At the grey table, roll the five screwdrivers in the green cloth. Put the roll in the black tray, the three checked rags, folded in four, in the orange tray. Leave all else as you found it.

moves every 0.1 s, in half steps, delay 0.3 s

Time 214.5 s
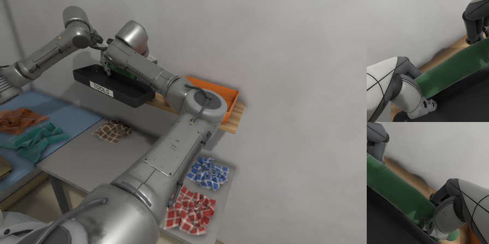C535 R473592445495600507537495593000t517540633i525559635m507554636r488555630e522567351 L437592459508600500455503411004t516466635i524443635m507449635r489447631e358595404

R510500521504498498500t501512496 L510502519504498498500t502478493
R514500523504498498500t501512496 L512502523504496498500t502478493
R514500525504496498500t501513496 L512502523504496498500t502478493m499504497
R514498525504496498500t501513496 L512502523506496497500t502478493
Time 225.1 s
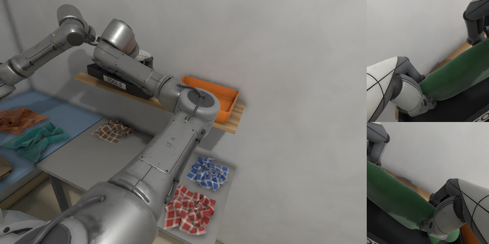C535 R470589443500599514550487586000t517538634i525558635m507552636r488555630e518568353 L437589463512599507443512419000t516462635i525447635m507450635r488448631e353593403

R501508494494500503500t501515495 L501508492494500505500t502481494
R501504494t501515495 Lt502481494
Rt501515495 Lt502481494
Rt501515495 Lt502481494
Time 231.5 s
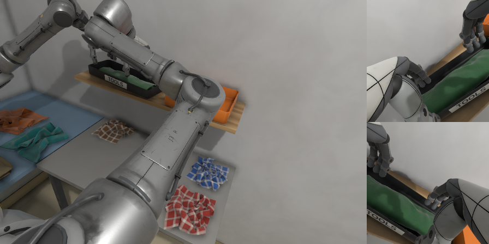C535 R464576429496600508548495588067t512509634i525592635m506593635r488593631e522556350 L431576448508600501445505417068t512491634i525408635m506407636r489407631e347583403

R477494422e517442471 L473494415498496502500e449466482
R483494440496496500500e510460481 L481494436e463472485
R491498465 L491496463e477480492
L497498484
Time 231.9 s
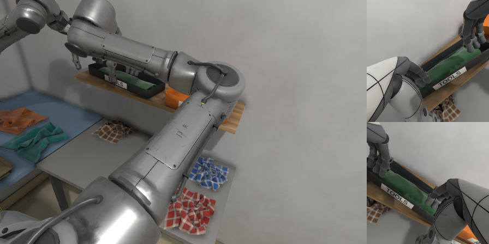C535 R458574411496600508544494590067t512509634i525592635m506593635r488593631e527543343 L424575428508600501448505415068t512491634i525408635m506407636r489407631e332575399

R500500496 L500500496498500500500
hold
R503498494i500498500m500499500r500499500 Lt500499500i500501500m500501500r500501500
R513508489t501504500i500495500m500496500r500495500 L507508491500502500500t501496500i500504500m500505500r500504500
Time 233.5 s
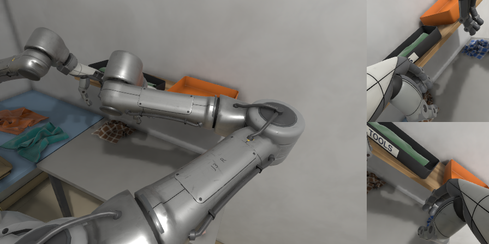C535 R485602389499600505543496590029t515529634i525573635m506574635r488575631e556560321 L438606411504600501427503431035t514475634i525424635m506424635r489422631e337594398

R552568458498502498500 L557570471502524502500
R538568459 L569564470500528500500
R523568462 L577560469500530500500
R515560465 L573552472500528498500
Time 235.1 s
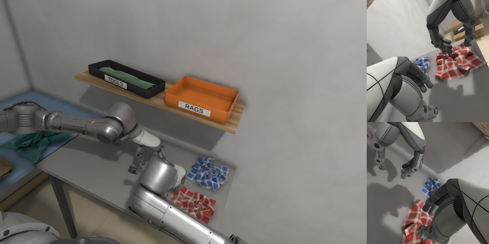C535 R511656359501600502546497589030t515528634i524574635m507574635r488574631e563619274 L494657389501600500400501501036t514475634i525423635m506423635r489423631e383619394

R502540480500502500500e498508474 L553536493500524498500
R497532486 L542530498500520498500
R497526490 L540524501500518498500
R497526490 L538524503500518498500
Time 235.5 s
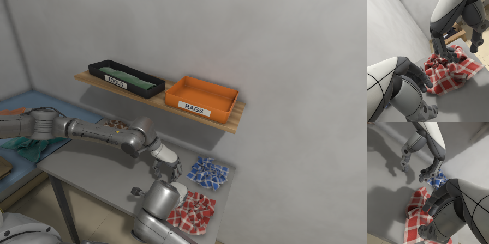C535 R514669352501600502546497589030t515528634i524574635m507574635r488574631e562622264 L510668384501600500402501522036t514475634i525423635m506423635r489423631e398618391

R497522492 L532520501500516498500
R497516494 L522514500500512498500
L510506499
L502500500500502500500
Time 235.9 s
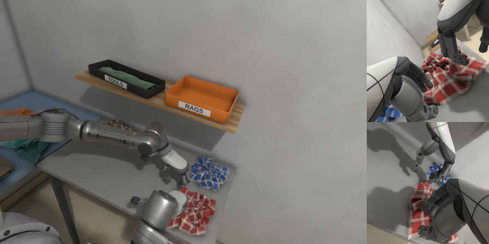C535 R513675350501600502547498588030t515528634i524574635m507574635r488574631e561624261 L518674385502600499406502535036t514475634i525423635m506423635r489423631e408617387

R496498500
hold
R498500498
hold
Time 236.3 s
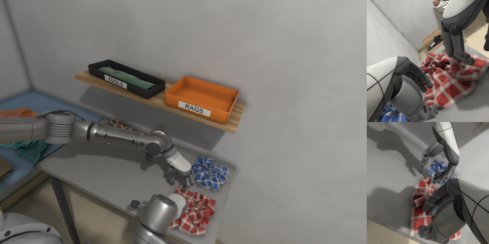C535 R513677350501600502547497588030t515528634i524574635m507574635r488574631e561624261 L521675385502600499408502539036t514475634i525423635m506423635r489423631e411616386

L496498500
L494498501
L494498501
L494498501
L496498500
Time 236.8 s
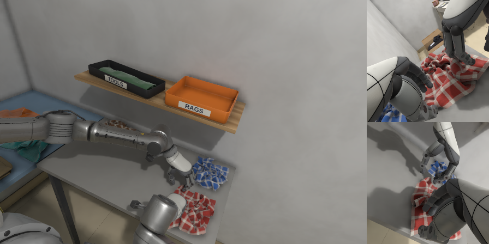C535 R513677350501600502547497588030t515528634i524574635m507574635r488574631e561625261 L521675385502600499408502539036t514475634i525423635m506423635r489423631e411616386

hold
hold
R498502500 L498502500
R498508502 L500508502
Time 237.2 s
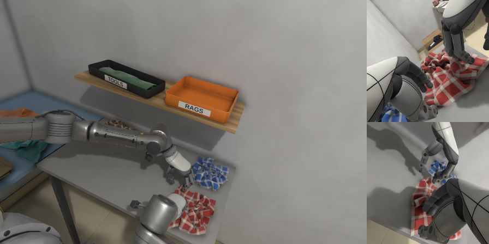C535 R513677350501600502547497588030t515528634i524574635m507574635r488574631e561625261 L520676385502600499408502539036t514475634i525423635m506423635r489423631e410616386

R498516502 L502516502
R498520502 L504520504
R498520502502500500500 L504522504500500498500
R498518502 L502520504
R498514500 L500516502
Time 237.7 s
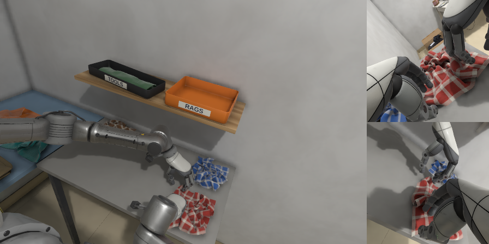C535 R513679350501600502547498588030t515528634i524574635m507574635r488574631e560626261 L521678386502600499408502539036t514475634i525423635m506423635r489423631e412617385

R498512498 L498512500
R496510498 L498510500
R496510500 L498510500
R498508500 L498508500
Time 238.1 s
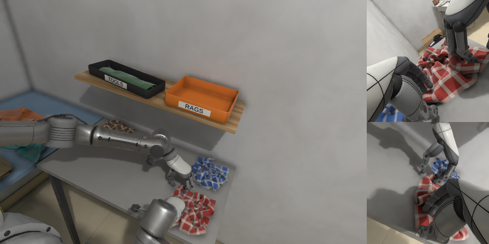C535 R514683351501600503547497588030t515528634i524574635m507574635r488574631e559628260 L522682387503600499408503539036t514475634i525423635m506423635r489423631e413619383

L498506500
R498506498
Rt500501500i500499500r500497500 Lt500500501
Rt500506499i500496499m500499500r500494500
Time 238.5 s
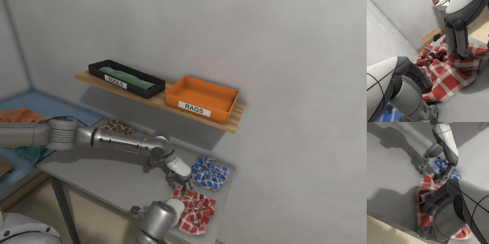C535 R513685351501600503547497588030t515528634i524574635m507574635r488574631e558628259 L522685387503600499408503539036t514475634i525423635m506423635r489423631e414620382

Rt500510498i500494498m500497499
Rt500509498i500495499
Rt500505499i500498500
Rt499500500r500499500 Lt500498500i500501500m500501500r500501500
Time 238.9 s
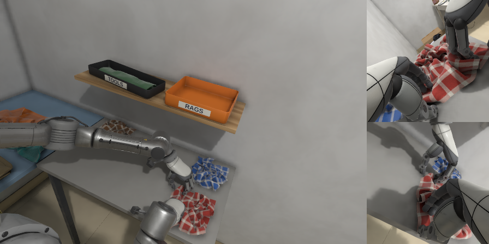C535 R513685351501600503547497588026t515530633i524571635m507573635r488570631e558628259 L522685387503600499408503539036t514475634i525423635m506423635r489423631e414619382

R498502498t500506499i500496499m500497500r500498500 Lt501495500i500504500m500504500r500505500
R496502496t500512496i499493498m499495499 Lt501492500i500508500m500508500r500508500
R495502494t500513496i499493498 Lt502489500i500510500m500510500r500510500
R495500494t500509497i499495499m500496499r500498500 Lt501494500i500505500m500505500r500505500
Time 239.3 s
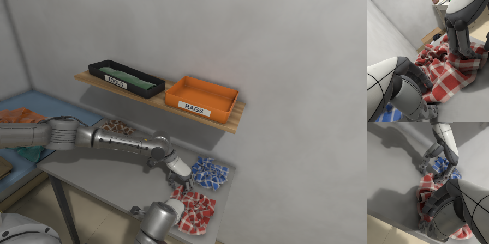C535 R513685351501600503547497588016t517537632i524568634m507571634r488568631e558629259 L522685387502600499408503539035t514475634i525424635m506424635r489423631e414619382

R497500494t499505499i500496500m500497500r500498500 Lt501494500i500505500m500505500r500504500
R497500494t499505499i500495499m500497500r500497500 Lt501493498i500504499m500502499r500505500
R495500494t499506498i500495499m500497500r500497500e504494502 Lt502484495i499508497m500504498r500506500
R495500494t500508498i499494499m500497500r500497500e504496502 Lt502480493i498511496m500505498r500506500
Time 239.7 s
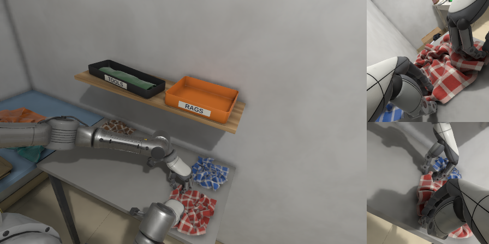C535 R513685350501600503547497588000t518547630i524562633m506565633r488565631e558629258 L522685387502600499408503539018t516467635i525433636m506433635r489433631e414619382

Rt500508498 Lt501486495i499508498
R496500496t500508497i499493498m500498500r500498500 Lt500491497
Rt499506498i500493498r500497500 Lt500493498i500505499
Rt499502500i500495499m500500501 Lt499496499i499503499m500502500r500501500
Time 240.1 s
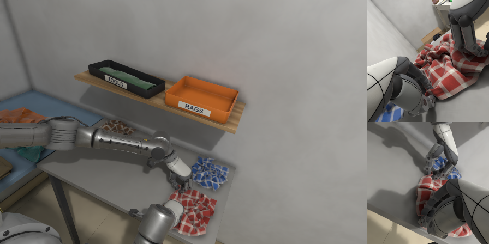C535 R512685349501600503547496588000t518547630i524562634m506561633r488562631e558629258 L522685387503600499408503539000t518455631i524440633m506437634r489439632e414620382

Rt499498501i500497500m500501501 Lt499499500i500502500
Rt499497501i500498500m500501501r500499500 Lt499501501i500501500m500501501r500501500
Rt499497501i500499500r500498500 Lt499502501r500501500
Rt499497501 Lt499502501r500502500
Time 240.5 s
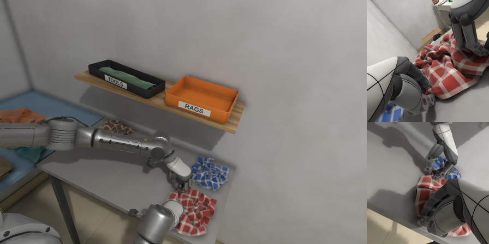C535 R512685349501600503547497588000t518545632i524561634m506561634r489559631e558628258 L522685387503600499408503539001t518456632i524440635m506438634r489441632e414620382

Rt499496502i500501501m500501501
Lt499502500i500500501
hold
Rr500499500
Rm500499500
Rt500503499i500497499m500498499 Lt500495499i500502499m500502500
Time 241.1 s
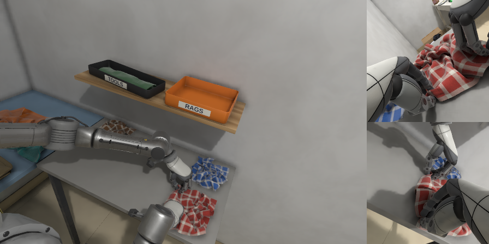C535 R512685349501600503547497588002t517543633i524560635m506562635r489557631e558628258 L522685387503600499408503539004t517459633i525440635m506439635r489443632e414620382

Rt500510497i499493498m500496499 Lt501487496i499506497m500504498
Rt501516493i499490496m500494498 Lt502481493i498510496m500505498
Rt501515494 Lt501483493r500501500
Rt501515494i498490496r500499500 Lt501483493m500505498
Rt501514494 Lt501484494
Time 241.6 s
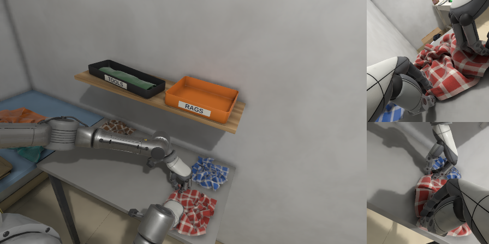C535 R512685349501600503547497588000t518546632i524559635m506558634r489556631e558628258 L522685387503600499408503539000t518456633i524441635m506440635r489443632e414620382

Rt501514494 Lt501484494i499510496
Rt501514494m500498499r500499500 Lt501483494r500501500
Rt501513495i499489496 Lt501483494i499511496m499506498
Rt501513495 Lt501483494
Rt501513495 Lt501483493r500501500
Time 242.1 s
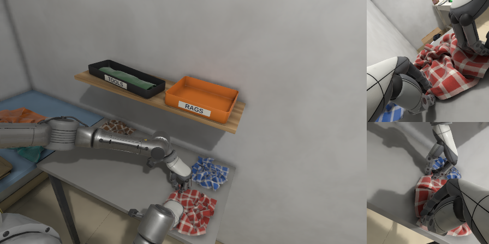C535 R512685349501600503547497588000t518548632i524559635m506556633r489555631e558628258 L522685387503600499408503539000t518455633i525441635m507440635r489444632e414620382

Rt501513495 Lt501483493i497512495m500507497
R498502500t501513495 Lt501483493r500501500
R498498500t501513495r500499500 L496496500t502483493
R498494500t501513494 L494492497500498500500t502483492
R498488502500498500500t501513494m500497499 L492486497t502483492
R498480502t501513494i497488495 L488480495502496500500t502483493
R498476500500496500500t501513494 L488476495502494500500t502482493
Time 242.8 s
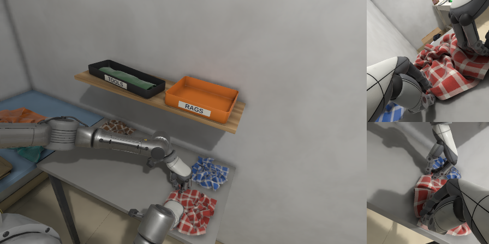C535 R512685348501600503547497588000t518549632i526559635m506556633r489554631e559628258 L522685387503600499408503539000t518455633i524440635m507440635r489446632e413620383

R498476500t501513494 L488478495500494500500t502482493e489490511
R498478502t501513494 L488478497500496500500t502482493
R500478502498498500500t501513494 L488478497500496500500t502482493
R498482500t501513494 L490482495t502482492
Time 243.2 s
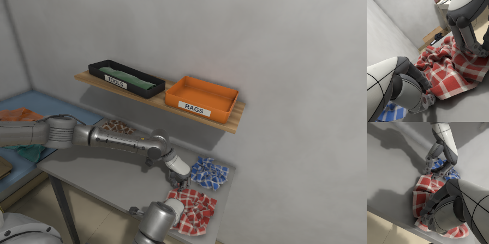C535 R512681349501600503545497589000t519549632i525559635m506555633r489554631e560626259 L520681386503600500407502536000t518455633i524441635m507440635r489446632e410619385

R498484500500498498500t501513494 L492486497500496500500t502483492
R498490500t501513494 L494490497t502483492
Rt501513494 L496494498t502482493
Rt501513494 Lt502482493
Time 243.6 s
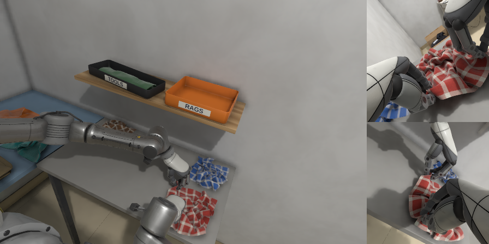C535 R512678349501600502544498590000t519549632i525559635m506555633r489554631e561624260 L519677386502600500406502533000t518455633i524441635m507440635r489446632e408618387

Rt501513494 Lt502482493
Rt501513494 Lt502482493
Rt501513494 Lt502482493
R496498500t501513494 Lt502482492
R494498501t501513494 Lt502482492
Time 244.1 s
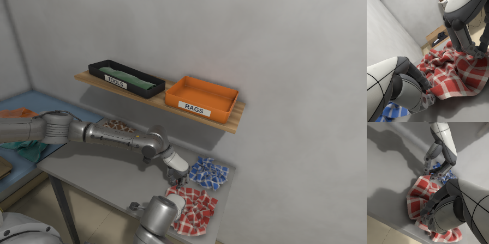C535 R513677349501600503544497590000t519549632i525559635m506555633r489554631e561624260 L518677386502600500405502532000t518455633i524440635m507440635r489446632e407618387

Rt501513494 Lt502482492
Rt501513494 Lt502482493
Rt501513494 Lt502482493
Rt501513494 Lt502482493
R498496500500498500500t501513494 L494494499500498500500t502482492
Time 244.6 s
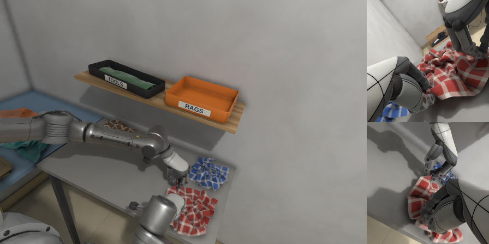C535 R512677350501600503544497590000t519549632i525559635m506555633r489554631e561624260 L518677386502600500405502532000t518455633i524440635m507440635r489446632e407618387

R500488500498494502500t501513494 L488486499500492500500t502482492
R502476500498490502500t501513494 L478476500498486502500t502482492
R504460502496486502500t501513494 L466464501498478502500t502482493
R504452504496482502500t501513494e529442511 L458454502498472504500t502482493
R506448505494480503500t501513494 L454450502498468504500t502482493
R506450503494482503500t501513494 L454450500498468504500t502482492
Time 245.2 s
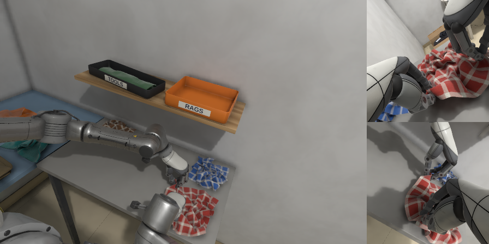C535 R513674350500600501539499592000t519549632i525559635m506555633r489554631e563620261 L516673386501600499403502526000t518455633i524440635m507440635r489446632e402618389

R508450505494482503500t501513494e520450502 L454450500498468504500t502482492
R499450510496480502500t501512494e497508494 L456452500498470504500t502482492
R493456511496482502500t501512494e447618481 L460460501498474504500t502482493
R498466504496486504500t501512495e413668480 L466466501498478504500t502482493
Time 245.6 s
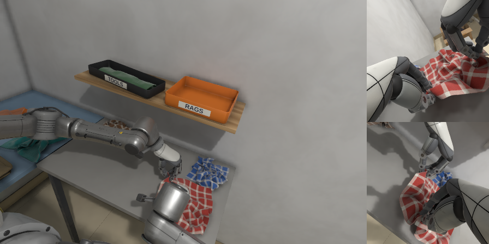C535 R514664351498600497527503596000t519550632i525559635m506555633r489554631e569607262 L507663387500600498400500503000t518455633i524440635m507440635r489446632e393619392

R502472498494488503500t501512495e422634495 L468470501497480506500t502483493
R495464506494484503500t501513495e460562525 L460462501495476506500t502483492
R487456515494480505500t500512495i498490496e496506546 L449454504493470507500t502482492
R482452519492478505500t500512495 L443452505491466509500t502482493
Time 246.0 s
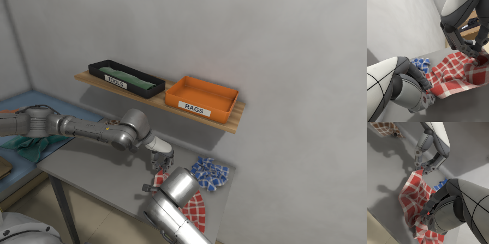C535 R514656352496600493515507599000t519550631i525559635m506555633r489554631e557631259 L499656387498600496401497485000t518455633i524440635m507440635r489446632e387618394

R482450519492476505500t500512495i498489496 L442450503491466509500t502482493
R482448519494476505500t501512495r500501500 L442450501493466509500t502482493
R482450517493476507500t501512494 L442450501493466509500t502483492
R482450517493476507500t501512494 L442450503491466509500t502483492
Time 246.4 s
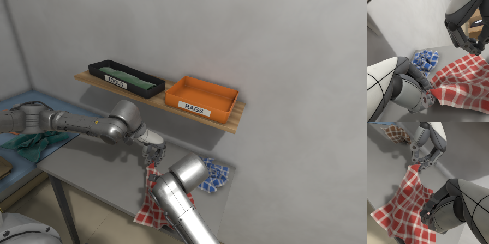C535 R512647355494599487500513599000t519550632i525558635m506555633r489554631e558629268 L489647388495599490407491464000t518455633i524440635m507440635r489446632e382616396

R480450518493476507500t500510496i497490496m500498500 L442450503491466509500t502483493
R476450520493478507500t500501500i498495499m500500501 L440452503493466511500t502482493
R472452520493480507500t499494501i499499499m500502501 L438454503493468511500t502482493e481466514
R468456521493484507500t499496501i500499500m500501501 L438454503493470511500t502482493e470444521
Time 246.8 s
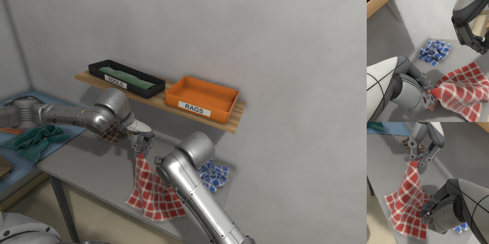C535 R509637358492598481482517597000t519550631i526558635m506555633r489555631e561621278 L477637388492598483419484443000t518455633i524441635m507440635r489446632e377612398

R462458523495486508500 L436456502495472512500t502482493e462422527
R458460524495486508500i500498500 L434458500495472514500t502482493e455404528
R458460522495486508500t501506498i499495498m500498499 L432460500495474514500t502483493e450396524
R458458524495486508500t503514494i498491496m500496497 L434458502495474512500t502483492e446390517
